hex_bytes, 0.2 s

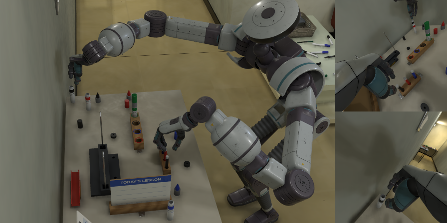R -404 1241 1808, -22 97 -4, -42 -6 90, 32, tips 21 32 153, 33 84 155, 9 84 155. L 55 1232 1331, -1 100 0, 99 1 -11, 22, tips 21 -37 153, 34 -79 155, 9 -79 155. Base. Camera 1384, 2 62 78, 100 -4 0

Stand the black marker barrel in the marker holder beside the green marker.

85180E82E800800800BAB800800800800800800800800800800800800800800800D0C800800800800800800800800800800800800
